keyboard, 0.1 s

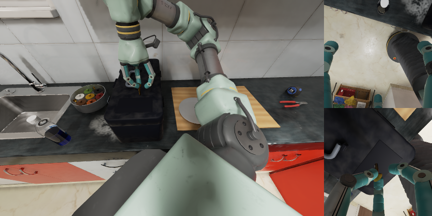R -86 238 336, 0 100 0, 21 0 -98, 16, tips 0 -9 147, 26 15 146, -7 5 147. L -498 111 110, 0 100 0, 67 0 74, 142, tips 0 82 147, 71 -41 147, -71 -41 147. Base. Head -48 48. Camera 548, 0 75 67, 100 0 0

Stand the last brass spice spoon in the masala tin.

R> x15 B 21 22 0.0
